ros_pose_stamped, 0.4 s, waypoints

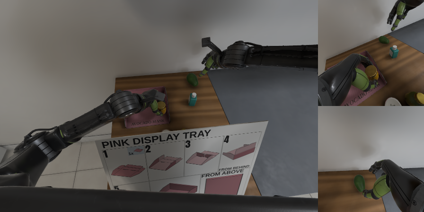R 610 -186 134, 20 32 -93, 93 -35 8, 61, tips 15 9 125, 24 85 126, 6 85 125, -10 40 66, -22 39 60. L 422 5 75, -2 -45 -89, -100 3 1, 36, tips 15 -21 124, 24 -70 125, 6 -72 125, -10 -43 56, -22 -42 51. Base. Head 2 56. Camera 95 2 574, 56 2 -83, 3 -100 0
right_pose: {position: {x: 0.6105, y: -0.1857, z: 0.1335}, orientation: {x: -0.804, y: -0.563, z: -0.175, w: 0.076}}
right_gripper: {position: 0.0613}
right_thumb: {thumb_x: 0.0149, thumb_y: 0.0087, thumb_z: 0.1246}
right_index: {index_x: 0.0239, index_y: 0.0848, index_z: 0.1256}
right_middle: {middle_x: 0.0063, middle_y: 0.0852, middle_z: 0.1251}
right_ring: {ring_x: -0.0099, ring_y: 0.0400, ring_z: 0.0659}
right_little: {little_x: -0.0217, little_y: 0.0389, little_z: 0.0600}
left_pose: {position: {x: 0.4218, y: 0.0051, z: 0.0749}, orientation: {x: 0.679, y: -0.696, z: 0.160, w: 0.169}}
left_gripper: {position: 0.0358}
left_thumb: {thumb_x: 0.0154, thumb_y: -0.0205, thumb_z: 0.1243}
left_index: {index_x: 0.0238, index_y: -0.0702, index_z: 0.1250}
left_middle: {middle_x: 0.0060, middle_y: -0.0724, middle_z: 0.1253}
left_ring: {ring_x: -0.0099, ring_y: -0.0433, ring_z: 0.0558}
left_little: {little_x: -0.0219, little_y: -0.0420, little_z: 0.0510}
base: {forward: 0.0000, left: 0.0000, turn_left: 0.000}
head: {pan: 0.034, tilt: 0.973}

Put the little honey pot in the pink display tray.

right_pose: {position: {x: 0.6106, y: -0.1859, z: 0.1337}, orientation: {x: -0.804, y: -0.563, z: -0.175, w: 0.076}}
right_gripper: {position: 0.0615}
right_thumb: {thumb_x: 0.0150, thumb_y: 0.0086, thumb_z: 0.1246}
right_index: {index_x: 0.0238, index_y: 0.0851, index_z: 0.1256}
right_middle: {middle_x: 0.0063, middle_y: 0.0854, middle_z: 0.1251}
right_ring: {ring_x: -0.0099, ring_y: 0.0400, ring_z: 0.0657}
right_little: {little_x: -0.0215, little_y: 0.0389, little_z: 0.0601}
left_pose: {position: {x: 0.4207, y: 0.0048, z: 0.0304}, orientation: {x: 0.682, y: -0.693, z: 0.160, w: 0.169}}
left_gripper: {position: 0.0211}
left_thumb: {thumb_x: 0.0173, thumb_y: -0.0463, thumb_z: 0.1172}
left_index: {index_x: 0.0228, index_y: -0.0588, index_z: 0.1220}
left_middle: {middle_x: 0.0058, middle_y: -0.0597, middle_z: 0.1205}
left_ring: {ring_x: -0.0100, ring_y: -0.0435, ring_z: 0.0557}
left_little: {little_x: -0.0215, little_y: -0.0420, little_z: 0.0509}
